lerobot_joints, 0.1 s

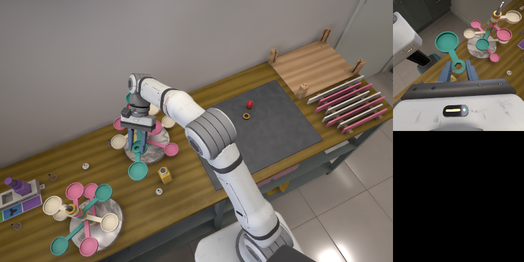R joints -15 34 84 34 92 45, 516 253 334, -55 43 -71, 61 79 0, 33. Torso joints 611. Base. Camera 33 199 1193, 46 -17 -87, -42 -91 -5
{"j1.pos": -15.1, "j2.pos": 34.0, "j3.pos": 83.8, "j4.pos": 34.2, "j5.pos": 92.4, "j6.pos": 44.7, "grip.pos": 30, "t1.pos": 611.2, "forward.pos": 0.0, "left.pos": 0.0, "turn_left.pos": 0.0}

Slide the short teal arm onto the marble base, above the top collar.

{"j1.pos": -19.2, "j2.pos": 30.0, "j3.pos": 88.6, "j4.pos": 40.8, "j5.pos": 83.9, "j6.pos": 54.4, "grip.pos": 26, "t1.pos": 611.2, "forward.pos": 0.0, "left.pos": 0.0, "turn_left.pos": 0.0}
